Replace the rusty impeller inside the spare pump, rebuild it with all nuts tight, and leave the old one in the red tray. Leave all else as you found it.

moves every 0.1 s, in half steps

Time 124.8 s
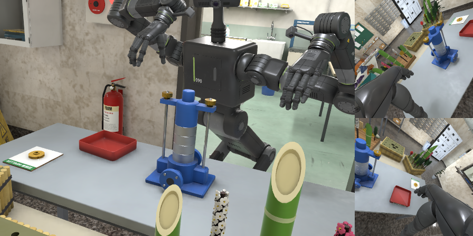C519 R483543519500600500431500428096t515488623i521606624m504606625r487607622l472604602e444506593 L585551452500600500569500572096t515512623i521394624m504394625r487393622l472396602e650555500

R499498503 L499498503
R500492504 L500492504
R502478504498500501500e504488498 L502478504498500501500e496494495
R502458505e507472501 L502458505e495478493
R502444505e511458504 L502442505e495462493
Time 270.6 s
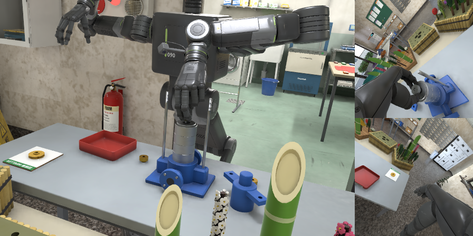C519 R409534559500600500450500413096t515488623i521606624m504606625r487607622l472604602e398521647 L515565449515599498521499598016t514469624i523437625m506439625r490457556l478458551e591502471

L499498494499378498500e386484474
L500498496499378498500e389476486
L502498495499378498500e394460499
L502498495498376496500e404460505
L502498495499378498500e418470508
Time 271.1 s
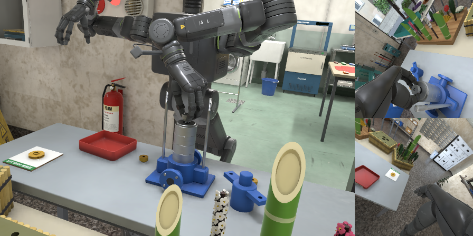C519 R408534559500600500450500413096t515488623i521606624m504606625r487607622l472604602e398522647 L514565449510599512427499569016t514469624i523437625m506439625r490457556l478458551e566495469

L505498496499378498500e439488505
L505498496500382500500e451494504
L505498498502388499500
L505498498500396500500e482504499
L505490498500428500500e488492503
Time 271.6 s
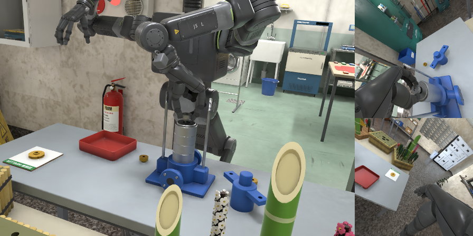C519 R408534559500600500450500413096t515488623i521606624m504606625r487607622l472604602e398521647 L514565449498599516401500488016t515469624i523437625m506439625r490457556l478458551e556494469

L504476498e495478509
L504456498500492500500
L504440498
L500416500500502500500
L494398501500506500500e484442529
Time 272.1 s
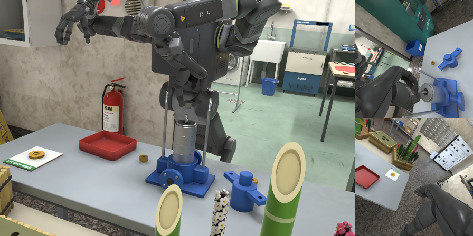C519 R408534559500600500450500413096t515488623i521606624m504606625r487607622l472604602e398521647 L514554448494599514406500465016t515469624i523437625m506440625r490457556l478458551e556488472

L462410508500524500500e450436540
L426440515500546500500e416452542
L394476523501566497500
L383498523499578498500
L385520522500588500500
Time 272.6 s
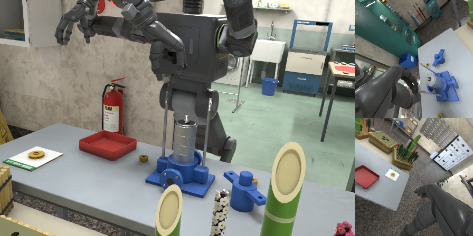C519 R408534559500600500450500413096t515488623i521606624m504606625r487607622l472604602e398522647 L496541452501599516400501505016t515469624i523437625m506440625r490457556l478458551e538480480

L393540519501594502500e426512526
L410564518501598502500t501480493m500506497e445512520
L427586517498602501500
L451604513498598501500e496538480
L471614508501590502500e520562456
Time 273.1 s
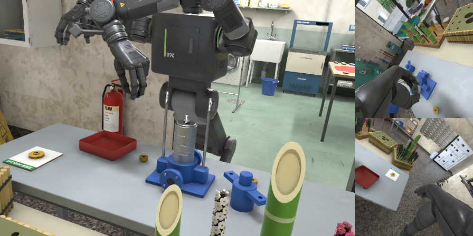C519 R408534559500600500450500413096t515488623i521606624m504606625r487607622l472604602e398521646 L476555456512599511430501571016t514469624i523436625m506439625r490457556l478458551e526485483

L488620503502576504500e534584443
L498622501501562502500e534592448
L502622499499540503500e519604459
L503622501499518503500e506600473
L503620501e497604484
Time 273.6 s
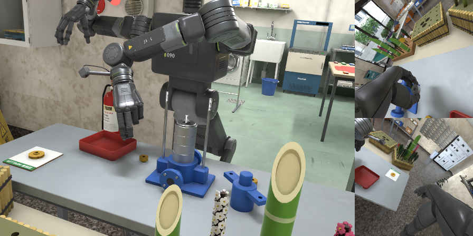C519 R408534559500600500450500413096t515488623i521606624m504606625r487607622l472604602e398522646 L473587457516599504475500597016t514469624i523436625m506439625r490457556l478458551e532507472

L503614501e489596494
L504598500
L504574500
L502548499e499546503
L502530499e503540501
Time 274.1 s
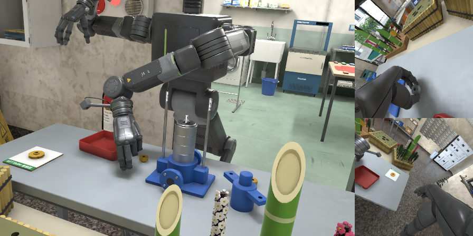C519 R408534559500600500450500413096t515488623i521606624m504606625r487607622l472604602e398521647 L473609457515599504475500597016t514469624i523436625m506439625r490457556l478458551e530525472

L502514499
hold
hold
Lt503484495i499510497
Lt501493498i500504499m500503499
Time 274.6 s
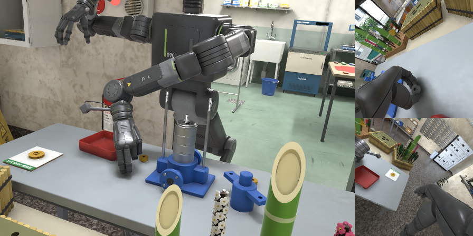C519 R408534559500600500450500413096t515488623i521606624m504606625r487607622l472604602e398521647 L473611457515599504475500597016t514469624i523436625m506439625r490457556l478458551e530528472

Lt500501500i500499500m500499500
hold
Lt500501500i500498500m500498500
Lt500501500i500497500m500498500
Lt500504500i500495500m500495500
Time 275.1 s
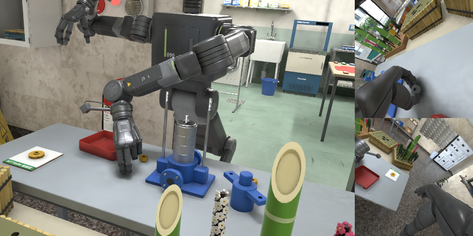C519 R408534559500600500450500413096t515488623i521606624m504606625r487607622l472604602e398521647 L473611457515599504475500597022t514472624i524434625m506436625r490457556l478458551e530528472

Lt501511500i500488500m500489500r500501502l500500503
Lt501515500i500480500m500484500r500502506l500501504
Lt501518500i499474499m500481500r500502504l501503504
Lt500515500i499474498m500484500r500502506l501502505
Lt500510500i500488499r500501505l500500503
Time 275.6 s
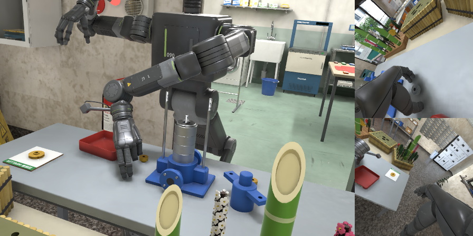C519 R408534559500600500450500413096t515488623i521606624m504606625r487607622l472604602e398521647 L473611457515599504475500597069t515492624i523403624m506413625r490460562l479461557e530528472

Li501503500l500500503
Li501509501
Li500507501r500500501
L503484501i500503501r500500501l500500501
L503466501
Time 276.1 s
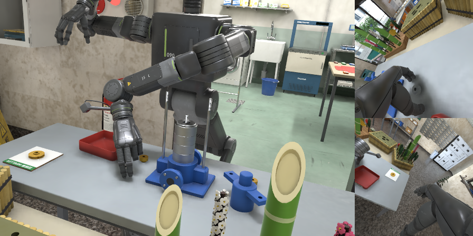C519 R408534559500600500450500413096t515488623i521606624m504606625r487607622l472604602e398521647 L473609457515599504475500597070t515496624i524410625m506411625r490460566l478461559e530527472

L502436499
L502414499
L502396499e513440494
L502390499e516432497
L503386501e513432501
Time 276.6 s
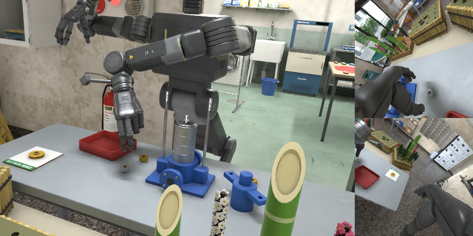C519 R408534559500600500450500413096t515488623i521606624m504606625r487607622l472604602e398521646 L473587457515599503475500597070t515496624i524410625m506411625r490460566l478461559e534515470

L502386499500498500500e514440502
L504388500501492502500e515442504
L506388499500488504500e510444509
L514390498498484505500e515422515
L523390497497482508500e519408522
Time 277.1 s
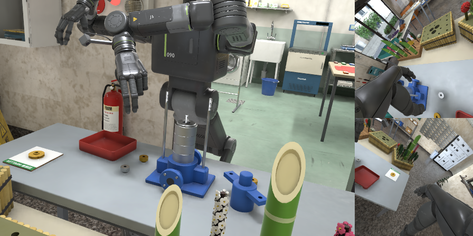C519 R408534559500600500450500413096t515488623i521606624m504606625r487607622l472604602e398521647 L475560456512599504467500594070t515496624i524410625m506411625r490460566l478461559e538500472

L542398492497478508500e538412521
L562410488497478508500e553418520
L582428483497478508500e572434514
L597446481497480508500e588456507
L607470479498480505500e598482498
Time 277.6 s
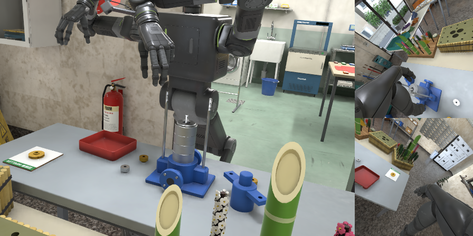C519 R408534559500600500450500413096t515488623i521606624m504606625r487607622l472604602e398521647 L492542453504600502450500587070t515496624i524410625m506411625r490460566l478461559e553481475

L610484477498482505500e601496497
L607500479497484503500e595506497
L597510481497486503500e588510501
L569522487497490503500e560518497
L536528493498494501500e531516495
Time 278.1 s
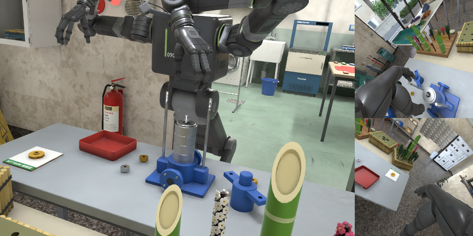C519 R408534559500600500450500413096t515488623i521606624m504606625r487607622l472604602e398521647 L514544449500600500441500580070t515496624i524410625m506411625r490460566l478461559e575483475

L512524497
hold
L501502497500500500500
L502500499
hold
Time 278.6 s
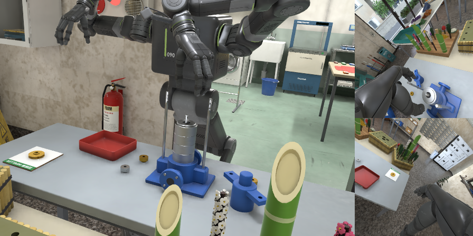C519 R408534559500600500450500413096t515488623i521606624m504606625r487607622l472604602e398521647 L514546449500600500440500580070t515496624i524410625m506411625r490460566l478461559e577484474

L502504499
L504518498
L504538498
L504560500
L502574499
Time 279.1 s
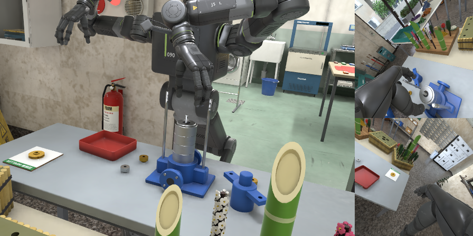C519 R408534559500600500450500413096t515488623i521606624m504606625r487607622l472604602e398521647 L515555449500600500440500580070t515496624i524410625m506411625r490460566l478461559e576487473

L502580499e487530486
L502576499
L502564499
L500548500
L500534500
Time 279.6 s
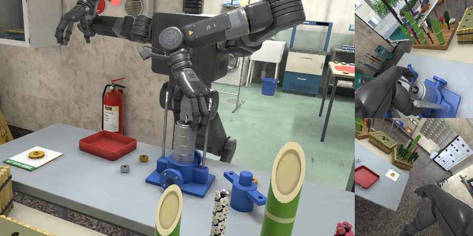C519 R408534559500600500450500413096t515488623i521606624m504606625r487607622l472604602e398522647 L515570448500600500440500580070t515496624i524410625m506411625r490460566l478461559e573495469

L502524499
hold
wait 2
Lt500497500i500502500m500502500
Lt500492500i500507500m500507500
Lt500487500i500512500m500512500
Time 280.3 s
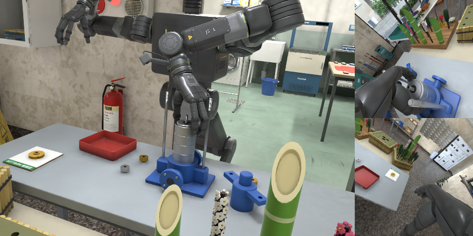C519 R408534559500600500450500413096t515488623i521606624m504606625r487607622l472604602e398522647 L515573448500600500440500580061t515491624i524415625m506415625r490460566l478461559e573496469

Li500512500m501511500
Lt500496500i500501500m501500500l501500500
Lt501488499i499502500m500501499r500500498l501500498
Lt502480497i499506499m500505498r500500497
Lt502479497i499508499m499508498l501500497
Lt502478496i499513498m500511498r500500497
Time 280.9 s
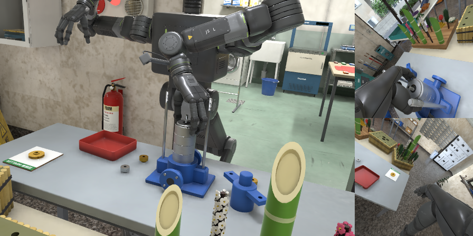C519 R408534559500600500450500413096t515488623i521606624m504606625r487607622l472604602e398522647 L515573449500600500440500580053t515486624i524418625m506419625r490460564l479461558e573496469

Li499513499r500500497l500500498
L502498499l500500498
L502492499r500500497l500500498
L502482499l500499498
L502466499
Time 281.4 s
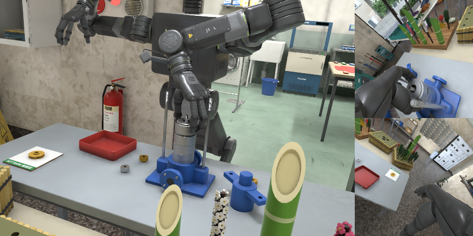C519 R408534559500600500450500413096t515488623i521606624m504606625r487607622l472604602e398522647 L515571448500600500440500580052t515486624i524418625m506419625r490460559l479460554e573496469

L502456499r500499497l500499498e504476509
L500446500
L500444500
L500438500t501478496r499499499l500499498
L503434501
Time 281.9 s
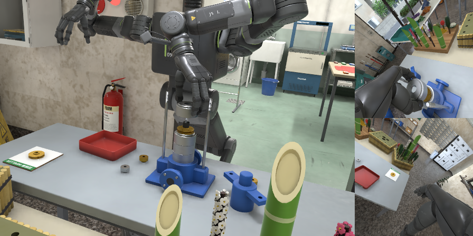C519 R408534559500600500450500413096t515488623i521606624m504606625r487607622l472604602e398521647 L515560449500600500440500580052t515486624i524418625m506419625r490459557l478459552e575490471

L504416500
L512404503500502500500r500498499e522458525
L540416515500506500500
L575448530500512500500
L598484540500516500500
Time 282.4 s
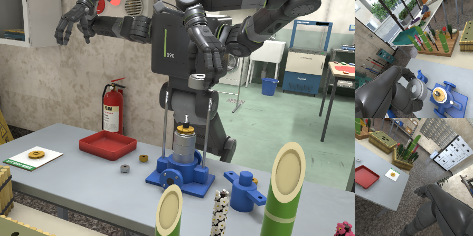C519 R408534559500600500450500413096t515488623i521606624m504606625r487607622l472604602e398522647 L524541453500600500445500583052t515486624i524418625m506419625r490457556l478458551e586483477

L606506543500518500500
L601530541502520499500
L591550536502524499500e609564539
L573574531502524499500
L554590524500524500500
